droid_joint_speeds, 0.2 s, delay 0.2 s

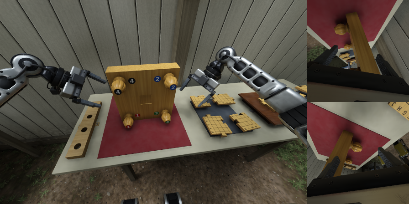R joints 61 48 -47 82 -85 96 82, 491 -236 941, -5 48 -88, -80 -55 -25, 108. L joints 55 54 -43 98 -81 73 107, 500 185 990, 23 -67 -71, 91 -12 41, 108. Torso joints 389. Base. Camera 122 -9 1268, 73 -8 -68, -11 -99 0

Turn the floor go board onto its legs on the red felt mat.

[-0.21, -0.39, 0.21, -0.55, 0.47, -0.38, 0.56, 0.02, -0.17, -0.54, -0.02, -0.72, 0.46, 0.02, -0.04, 0.02, 0.000, 0.000, 0.000, 0.00]
